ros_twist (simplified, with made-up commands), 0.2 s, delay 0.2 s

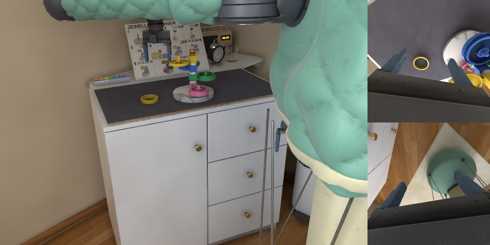R 441 -81 656, -14 10 -98, -56 -83 0, 110. L 823 403 965, 1 0 -100, -40 -92 0, 94. Camera -634 472 1329, 90 -11 -42, -13 -99 -3

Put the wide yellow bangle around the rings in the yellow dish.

right_twist: {linear: {x: 0.000, y: 0.000, z: 0.000}, angular: {x: 0.00, y: 0.00, z: 0.00}}
right_gripper: {position: 0.110}
left_twist: {linear: {x: -0.156, y: 0.073, z: -0.149}, angular: {x: -0.01, y: -0.02, z: -0.25}}
left_gripper: {position: 0.094}
